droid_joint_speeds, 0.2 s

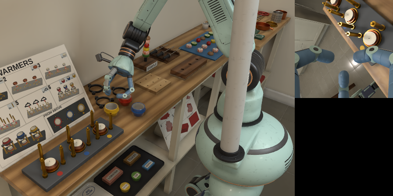R joints -7 21 123 62 55 41, 347 227 166, -15 72 -68, 5 -68 -73, 34, tips 0 -25 133, 22 12 132, -22 12 132. Torso joints 284. Base. Camera -229 873 737, 45 -70 -55, -81 -58 6

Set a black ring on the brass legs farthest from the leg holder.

[-0.24, -0.35, -0.03, -0.61, -0.36, 0.82, 0.76, 0.000, 0.000, 0.000, 0.000, 0.000, 0.000, 0.000, 0.000, 0.000, 0.000, 0.000, 0.000, 0.00]
